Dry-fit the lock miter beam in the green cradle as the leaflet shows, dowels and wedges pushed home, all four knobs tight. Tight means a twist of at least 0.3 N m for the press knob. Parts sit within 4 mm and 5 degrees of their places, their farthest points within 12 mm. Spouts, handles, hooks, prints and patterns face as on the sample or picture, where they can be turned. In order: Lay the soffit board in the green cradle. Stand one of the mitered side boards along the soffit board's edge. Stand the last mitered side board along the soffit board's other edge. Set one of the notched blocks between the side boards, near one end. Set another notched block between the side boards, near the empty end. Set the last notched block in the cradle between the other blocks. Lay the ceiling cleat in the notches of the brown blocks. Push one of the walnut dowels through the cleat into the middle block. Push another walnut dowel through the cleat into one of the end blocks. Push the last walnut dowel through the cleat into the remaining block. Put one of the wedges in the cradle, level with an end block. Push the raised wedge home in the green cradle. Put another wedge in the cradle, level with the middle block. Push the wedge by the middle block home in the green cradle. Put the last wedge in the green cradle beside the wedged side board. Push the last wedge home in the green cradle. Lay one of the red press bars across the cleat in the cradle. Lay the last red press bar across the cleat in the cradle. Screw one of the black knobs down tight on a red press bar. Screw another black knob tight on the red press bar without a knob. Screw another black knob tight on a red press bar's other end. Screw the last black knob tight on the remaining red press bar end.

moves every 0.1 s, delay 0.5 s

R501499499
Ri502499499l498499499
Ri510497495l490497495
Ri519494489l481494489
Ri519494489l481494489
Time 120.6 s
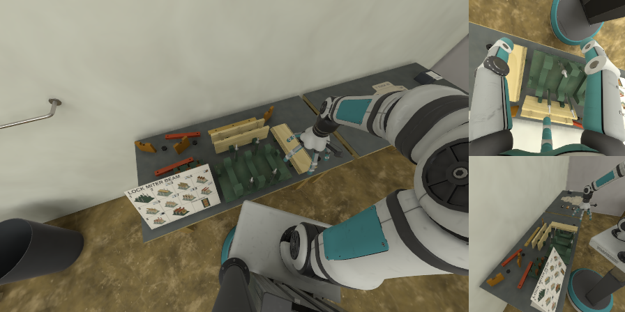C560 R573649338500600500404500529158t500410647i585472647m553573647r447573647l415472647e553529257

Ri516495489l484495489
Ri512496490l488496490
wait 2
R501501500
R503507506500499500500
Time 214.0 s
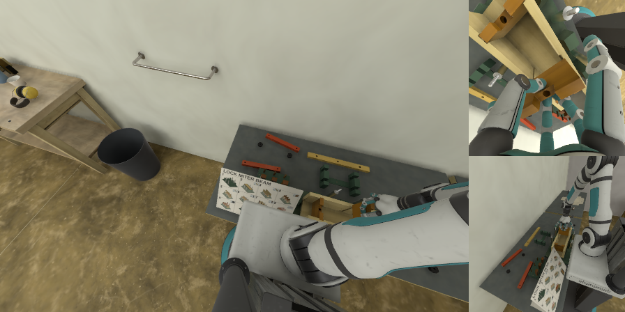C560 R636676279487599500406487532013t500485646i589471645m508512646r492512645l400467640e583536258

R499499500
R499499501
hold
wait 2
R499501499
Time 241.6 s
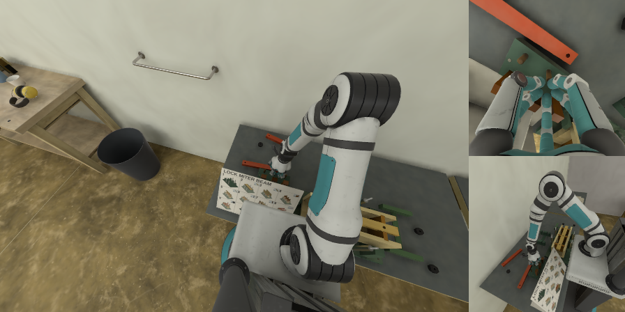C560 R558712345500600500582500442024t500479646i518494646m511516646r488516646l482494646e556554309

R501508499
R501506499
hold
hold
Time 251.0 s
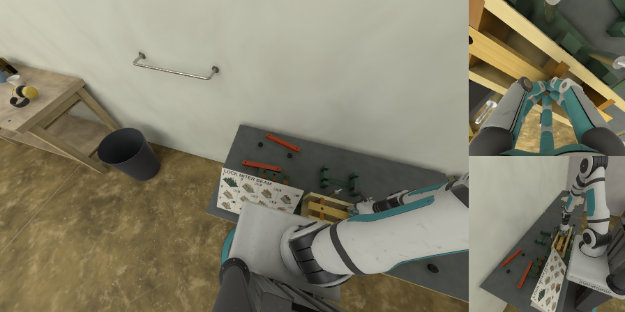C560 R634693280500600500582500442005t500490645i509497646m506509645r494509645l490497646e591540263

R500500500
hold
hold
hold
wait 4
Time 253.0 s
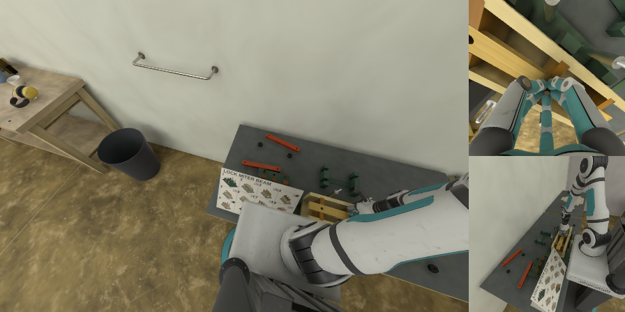C560 R634693280500600500582500442011t500487645i513496646m508511646r491511646l487496646e591540263

R499486499500500501500
R492480506r501500500
R481479517
R470484529
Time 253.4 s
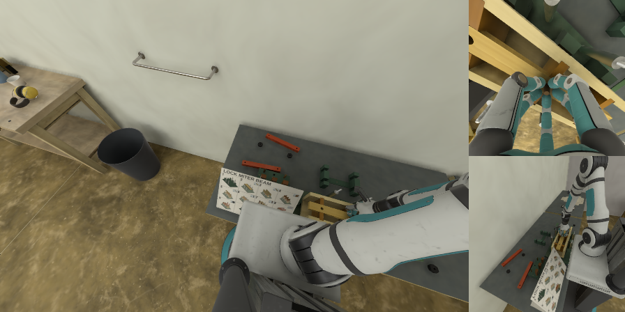C560 R634693280500600500582500442024t500480646i518495646m512515646r488516646l482494646e591540263

R464494537
R460504541
R460509542
R460511541
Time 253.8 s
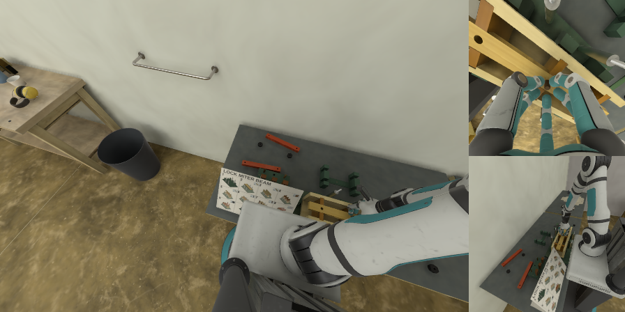C560 R632687282500600500582500442025t500480646i519494647m512516646r488517647l480494647e583536262

R460512540
R460514540
R461515541
R461516540
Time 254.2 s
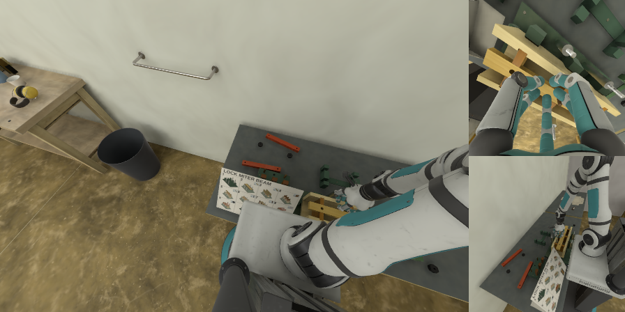C560 R617686297500600499582500442025t500480646i519494647m512516646r488516647l480494647e576535268

R461517540
R462519539
R463522539
R467525534
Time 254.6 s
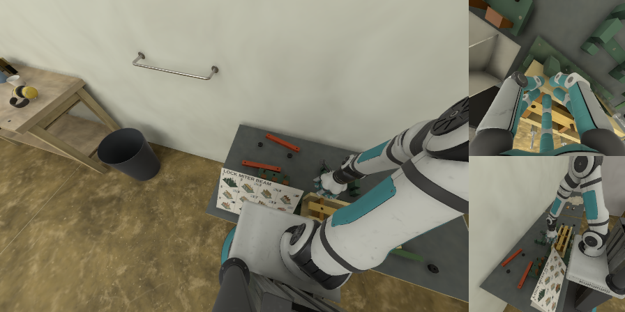C560 R598692317500600499582500442025t500480646i519494647m512516646r488516647l480494647e573538280

R473528527
R482526518
R492521508
R498514502
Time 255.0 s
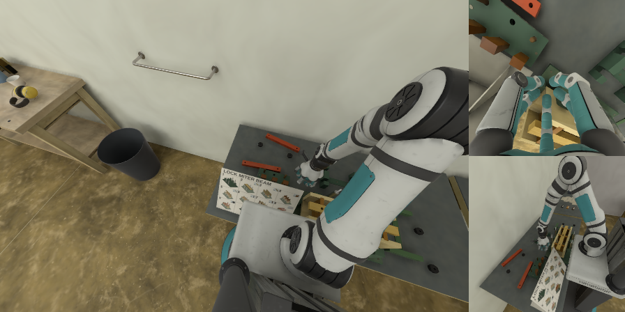C560 R584699332500600499582499442025t500480646i519494647m512516646r488516647l480494647e567544295

hold
hold
hold
hold
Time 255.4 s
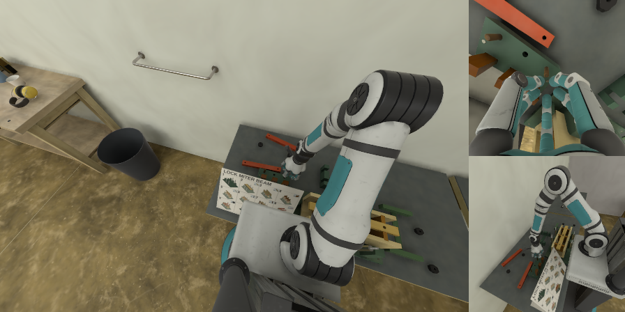C560 R573711342500600499582500442025t500480646i519494647m512516646r488516647l480494647e565553306

hold
R502499498
hold
hold
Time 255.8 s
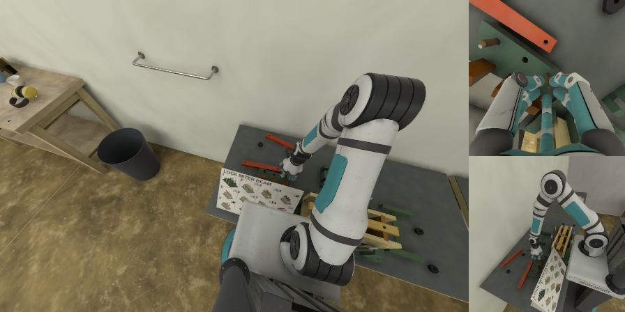C560 R573712342500600500582500442025t500480646i519494647m512516646r488516647l480494647e565554307

hold
R501506499
R501512499
R501513499
R501510499
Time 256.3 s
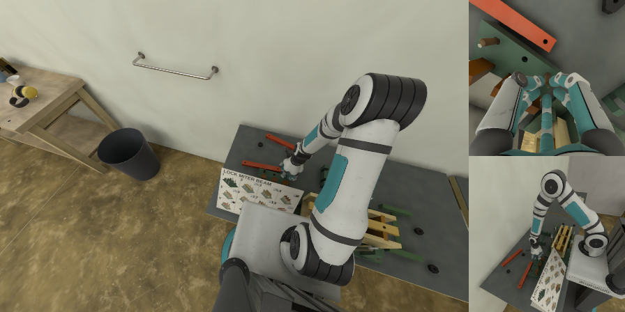C560 R573712342499600500582500442025t500480646i519494647m512516646r488516647l480494647e565554307

R501508499
R500507499
hold
hold
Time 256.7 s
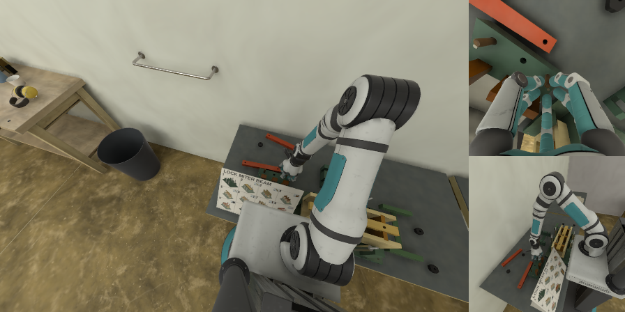C560 R573716342499600500582500442025t500480646i519494647m512516646r488516647l480494647e566557310

hold
Rt500503500i497501500m498498501r502497500l504501500
Rt500505500i495501500m497497501r503496500l505501500
Rr503496500l506502500
